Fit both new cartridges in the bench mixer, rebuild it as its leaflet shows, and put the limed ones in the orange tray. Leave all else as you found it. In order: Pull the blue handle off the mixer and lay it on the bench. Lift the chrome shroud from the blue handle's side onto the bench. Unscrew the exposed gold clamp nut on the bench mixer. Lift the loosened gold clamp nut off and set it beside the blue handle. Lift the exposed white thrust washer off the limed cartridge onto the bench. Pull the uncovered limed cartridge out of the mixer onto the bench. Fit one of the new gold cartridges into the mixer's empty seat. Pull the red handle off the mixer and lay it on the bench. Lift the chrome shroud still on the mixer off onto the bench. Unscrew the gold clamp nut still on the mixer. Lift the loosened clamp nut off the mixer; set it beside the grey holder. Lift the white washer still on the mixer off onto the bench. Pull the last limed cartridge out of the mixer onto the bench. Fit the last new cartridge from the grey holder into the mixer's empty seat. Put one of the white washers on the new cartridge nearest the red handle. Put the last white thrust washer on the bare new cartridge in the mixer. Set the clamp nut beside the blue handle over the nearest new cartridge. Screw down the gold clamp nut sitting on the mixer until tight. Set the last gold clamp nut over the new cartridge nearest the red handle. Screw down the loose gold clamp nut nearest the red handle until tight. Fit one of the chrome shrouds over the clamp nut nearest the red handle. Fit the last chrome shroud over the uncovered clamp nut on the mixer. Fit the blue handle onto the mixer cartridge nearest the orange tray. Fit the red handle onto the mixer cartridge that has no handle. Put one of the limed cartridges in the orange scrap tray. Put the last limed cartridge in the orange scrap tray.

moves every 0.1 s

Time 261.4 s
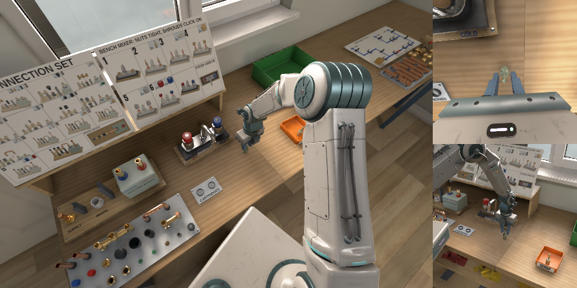C558 R532688364500600500584500554026e547559314 E541558

hold
hold
hold
R500500499500499500474
hold
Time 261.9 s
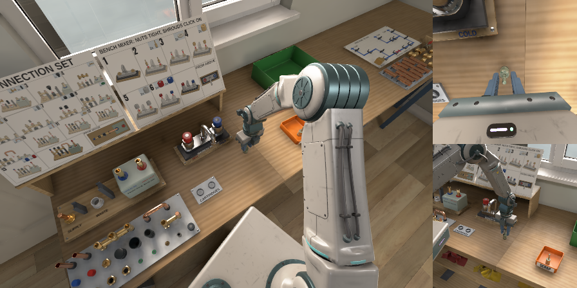C558 R532690364500600500584500554026e547561315 E541558

R500500500
hold
R500498500500501500500
R501487501500503500500
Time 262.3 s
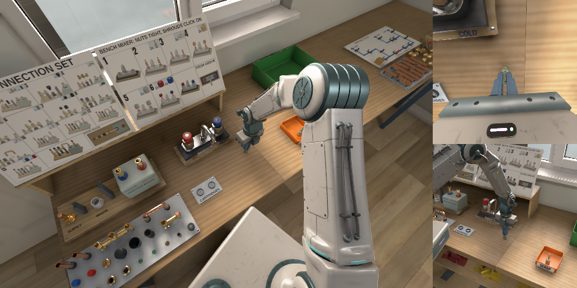C558 R532690364500600500584500554007e547560315 E541558

R505476503500506500500
R518471510500507500500
R532474517500508500500
R545480524500508500500
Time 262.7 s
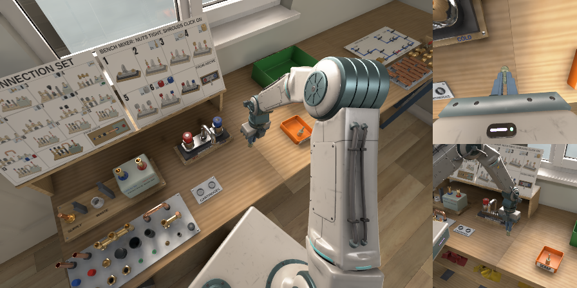C558 R539680368500600500589500546007e551555312 E541558

R550487527500507500500
R552493529500507500500
R552496529501507500500
R552499529501508500500
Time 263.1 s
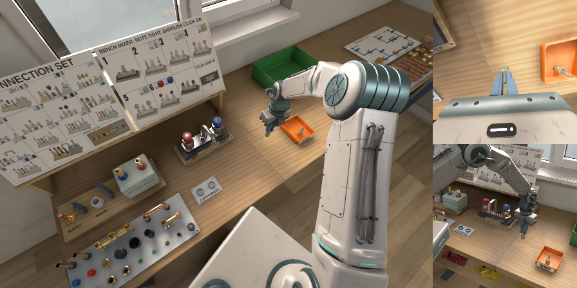C558 R560676379500600500593500537007e562560313 E541558

R552500528501508500500
R552502529500507499500
R551502528500507499500
R548503527500507500500
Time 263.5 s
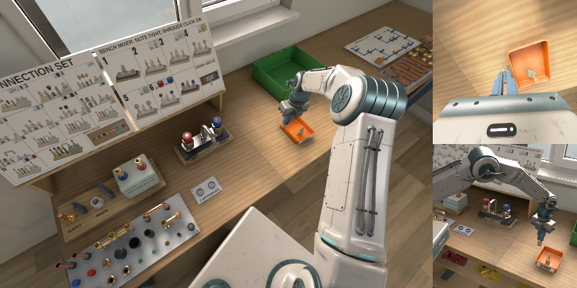C558 R578676390500600500596500528007e571572317 E541558

R543504524501507500500
R531503516501507500500
R517501509501507500500
R507499504500505499500
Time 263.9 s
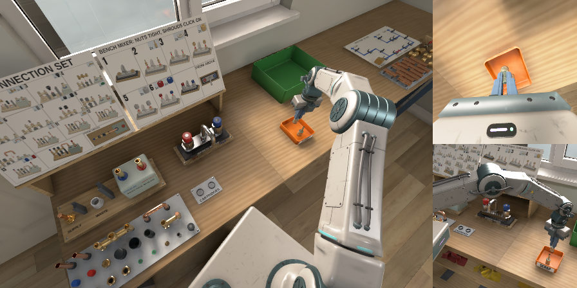C558 R594677398500600500599500517007e577583320 E541558

hold
R500500500500500500500
hold
hold
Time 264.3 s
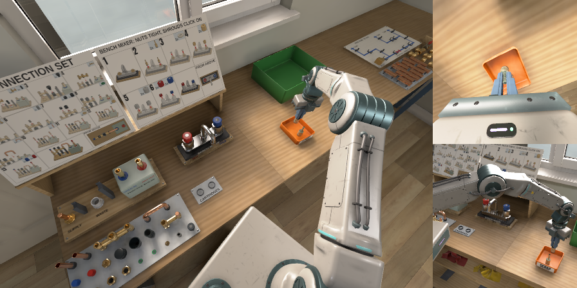C558 R595678398500600500599500515007e577583320 E541558

R499511500
R499521500
R500526500
R501521501
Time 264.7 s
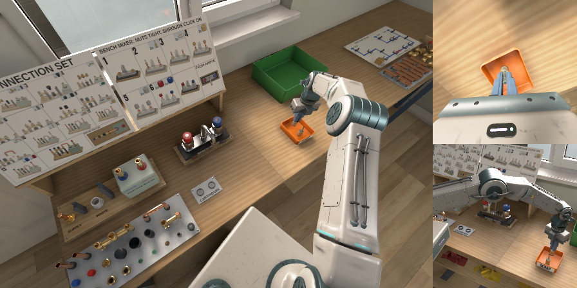C558 R594684398500600500599500515007e577588321 E541558

R500515500
R500510500
hold
hold
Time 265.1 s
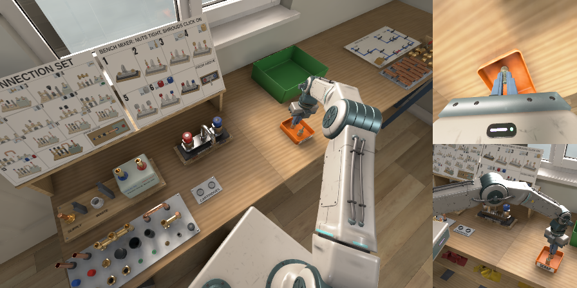C558 R595689399500600500599500515007e577591322 E541558

hold
R500501499
R500502499
R500504499
R500500500
